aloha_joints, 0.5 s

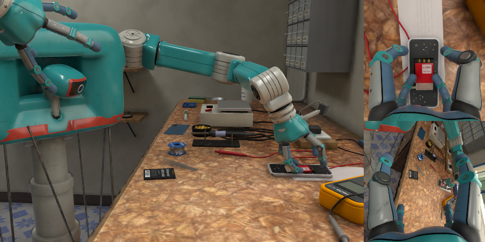R joints 64 40 -23 96 122 -90 43, 400 -81 304, -35 79 -50, 90 44 7, 126, tips 0 -73 123, 72 0 123, 0 72 123, -72 0 123. L joints 59 56 -58 80 -129 84 35, 588 426 30, 30 36 -88, 95 -8 30, 62, tips 0 45 123, 45 0 123, 0 -31 120, -31 0 120. Torso joints 526. Camera 990 -296 308, -75 62 -22, 64 77 -1
[1.034, 0.986, -1.013, 1.405, -2.247, 1.460, 0.605, 0.49, 0.000, 0.045, 0.123, 0.045, 0.000, 0.123, 0.000, -0.031, 0.120, -0.031, 0.000, 0.120, 1.110, 0.691, -0.400, 1.668, 2.129, -1.566, 0.751, 1.00, 0.000, -0.073, 0.123, 0.072, 0.000, 0.123, 0.000, 0.072, 0.123, -0.072, 0.000, 0.123, 0.526]

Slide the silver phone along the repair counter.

[1.034, 0.986, -1.013, 1.403, -2.247, 1.459, 0.604, 0.58, 0.000, 0.045, 0.123, 0.045, 0.000, 0.123, 0.000, -0.042, 0.122, -0.042, 0.000, 0.122, 1.111, 0.691, -0.401, 1.666, 2.129, -1.567, 0.751, 1.00, 0.000, -0.073, 0.123, 0.072, 0.000, 0.123, 0.000, 0.072, 0.123, -0.072, 0.000, 0.123, 0.526]
